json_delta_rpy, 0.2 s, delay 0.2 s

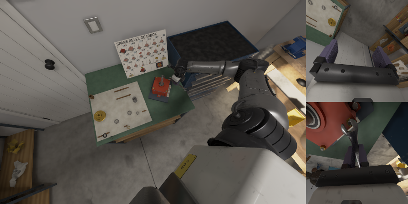R 384 -478 949, -2 1 -100, 5 -100 -1, 13. L 486 395 1433, 0 0 -100, 0 100 0, 94. Base. Head -45 68. Camera 200 -40 1627, 26 -26 -93, -71 -71 0

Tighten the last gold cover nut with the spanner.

{"right": {"position": {"x": -16.2, "y": 36.0, "z": 0.0}, "rotation": {"roll": 4.0, "pitch": -0.3, "yaw": -9.1}, "grip": 0.09}}
